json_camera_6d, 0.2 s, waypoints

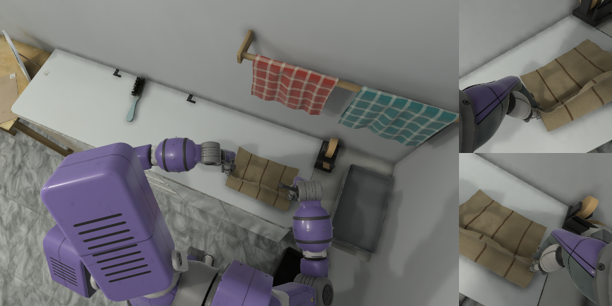R 231 166 1120, -21 63 75, 40 -64 65, 0, tips 15 42 126, 22 53 126, 4 48 126, -13 47 122. L -2 78 1175, 3 72 70, -40 65 -65, 0, tips 14 -44 125, 23 -50 126, 4 -48 125, -12 -46 122. Base. Camera 1965, -8 -36 -93
{"right": {"position": [0.231, 0.166, 1.120], "rotation": [-0.892, -0.438, 0.112, 0.398, -0.645, 0.653], "gripper": 0.000, "thumb": [0.015, 0.042, 0.126], "index": [0.022, 0.053, 0.126], "middle": [0.004, 0.048, 0.126], "ring": [-0.013, 0.047, 0.122]}, "left": {"position": [-0.002, 0.078, 1.175], "rotation": [0.917, 0.254, -0.307, -0.397, 0.648, -0.650], "gripper": 0.000, "thumb": [0.014, -0.044, 0.125], "index": [0.023, -0.050, 0.126], "middle": [0.004, -0.048, 0.125], "ring": [-0.012, -0.046, 0.122]}, "base": [0.000, 0.000, 0.000]}

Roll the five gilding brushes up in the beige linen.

{"right": {"position": [0.236, 0.160, 1.135], "rotation": [-0.889, -0.441, 0.121, 0.396, -0.607, 0.689], "gripper": 0.000, "thumb": [0.016, 0.061, 0.119], "index": [0.020, 0.039, 0.121], "middle": [0.004, 0.043, 0.123], "ring": [-0.013, 0.047, 0.122]}, "left": {"position": [0.004, 0.073, 1.191], "rotation": [0.920, 0.250, -0.303, -0.393, 0.615, -0.684], "gripper": 0.000, "thumb": [0.016, -0.061, 0.119], "index": [0.020, -0.039, 0.121], "middle": [0.005, -0.044, 0.123], "ring": [-0.012, -0.047, 0.122]}, "base": [0.000, 0.000, 0.000]}
